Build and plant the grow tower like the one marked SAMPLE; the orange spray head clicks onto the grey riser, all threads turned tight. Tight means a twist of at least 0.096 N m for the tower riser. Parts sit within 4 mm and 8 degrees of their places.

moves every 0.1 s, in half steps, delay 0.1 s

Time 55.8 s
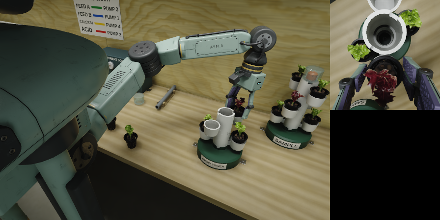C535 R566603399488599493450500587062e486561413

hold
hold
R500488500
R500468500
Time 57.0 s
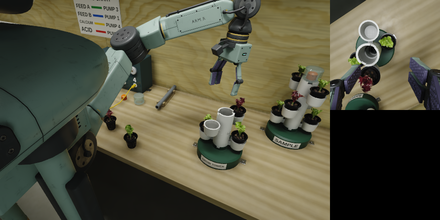C535 R549581403490599495451500587080e473550415

R393534525500504498500
R395536524500504498500
R397536524
R395536524500502500500e389528515
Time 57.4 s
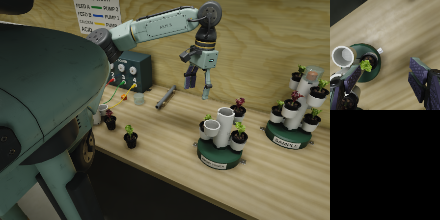C535 R527588408492600495453500588080e449553423

R393536525502504498500e386528507
R395534524e384526498
R399534524500502498500e385508481
R397536524500502498500e386512473
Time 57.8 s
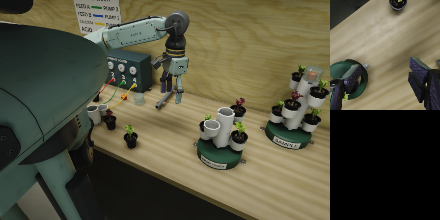C535 R505595414494600497455500589080e426559425

R395534524502504498500e387522469
R395534524e387512455
R397534524502504500500e392510448
R399532524e396510441
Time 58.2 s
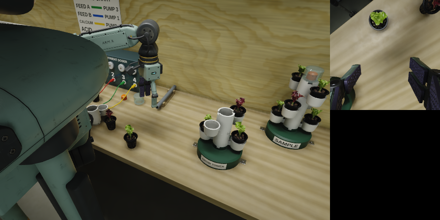C535 R484603419496600498457500590080e401562418

R397534524500504498500e401512432
R397534524502502498500e406516427
R397534524502502498500e413508418
R397532524502502498500e423514418
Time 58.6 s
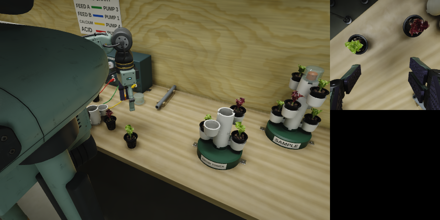C535 R462610424498600499459500591080e380565404

R400530523502504498500e433532426
R408530522e445542438
R428524516500502500500e459536452
R449516513e474520466
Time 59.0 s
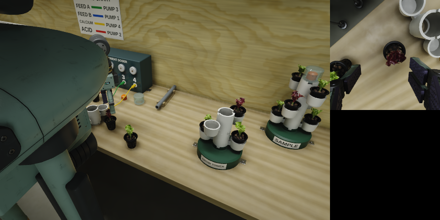C535 R442616429500600499461501592080e365571389

R471508507502500500500
R489504504
hold
hold
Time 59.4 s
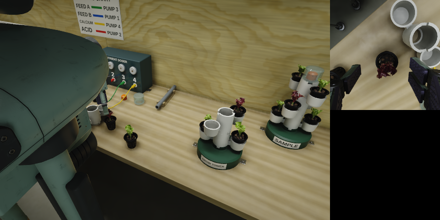C535 R437618430501600500461500592080e361574384

hold
R505516503
R510534509
R512550510
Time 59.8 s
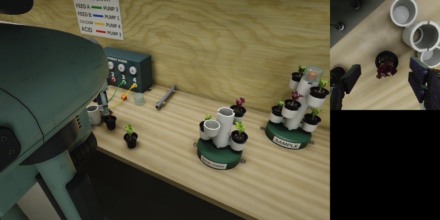C535 R438620431500600500461500592080e361575384

R512558508
R507560505e501526508
R503558504e501524504
R500546502e498516498
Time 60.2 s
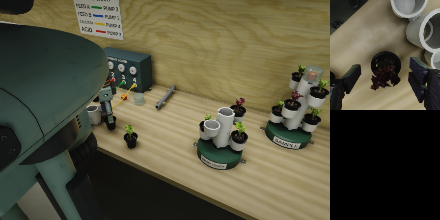C535 R439632432500600500461500592080e362580387

R500532500e500514500
R500514498
hold
R500500500
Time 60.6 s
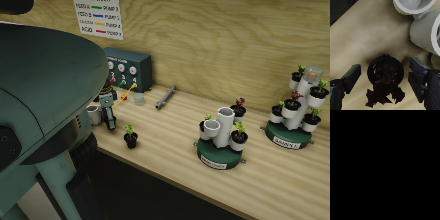C535 R440638432500600500461500592080e361583387

R500500500500500500472
hold
R500500500
hold
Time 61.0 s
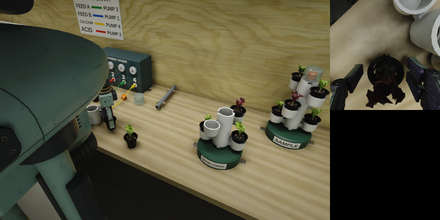C535 R440638432500600500461500592069e361584387

hold
hold
hold
hold
R500476500
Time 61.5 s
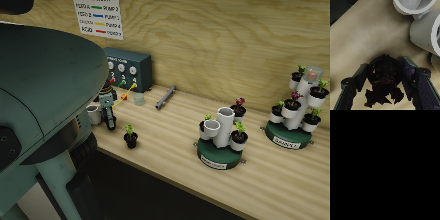C535 R440638432500600500461500592055e361584387

R504452497
R526438487
R554440474
R579448464e543452549
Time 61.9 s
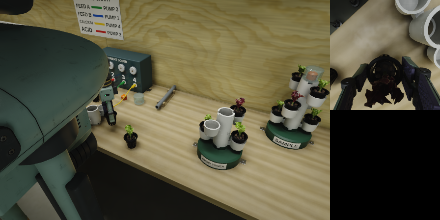C535 R443628431500600500461500592055e363580388

R590458458e550450554
R598460455e561452561
R596462455e567458560
R596464455e573456557
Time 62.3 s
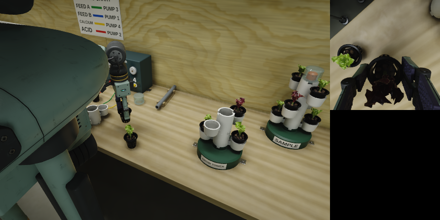C535 R462619422500600501461499592055e373570399

R596464455498498498500e578456554
R596464455e585454548
R596464455e591458545
R596462455e598482552
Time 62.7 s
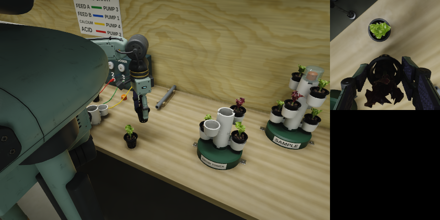C535 R482611412500600500460500592055e390560410

R596462455e603486547
R596464457e606480537
R598462455500498500500e616488535
R598462455e616490527
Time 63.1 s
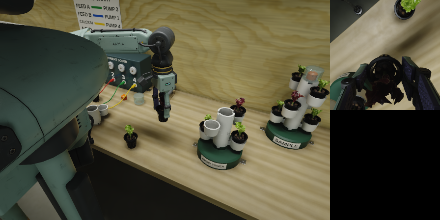C535 R502603402500600500460500592055e411555419

R598464455e614482513
R596464455e615494511
R597464453e616494502
R596468455
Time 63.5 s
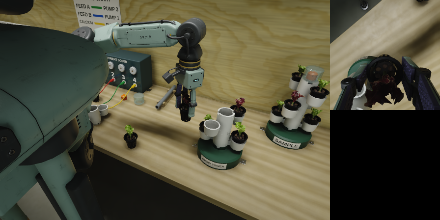C535 R522595392499600500460500591055e436552423

R590472458
R570488468e577502489
R549504479e557524500
R523510492500498498500e531524505
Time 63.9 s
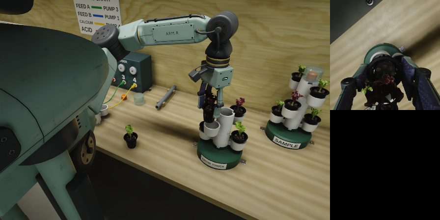C535 R539591384499600500460500591055e457550420

R508502497
hold
hold
R499516504
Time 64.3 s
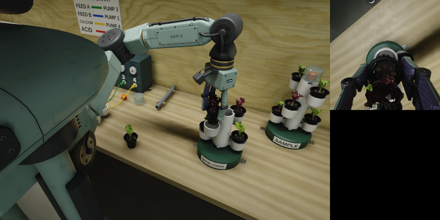C535 R541592383500600500459500591055e461553421

R499532504
R498544502
R500542500
R500536500
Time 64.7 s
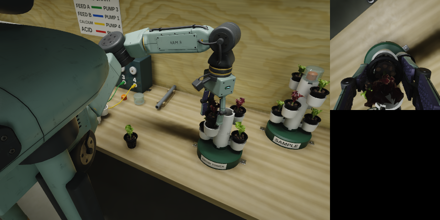C535 R540598384500600500459500591055e461556422

R500526500
R500514500
hold
R500500500
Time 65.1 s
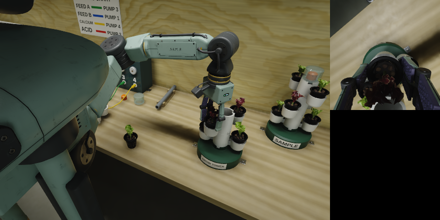C535 R540603384500600500459500591055e461559423

hold
R500500500500500500519
hold
hold
hold
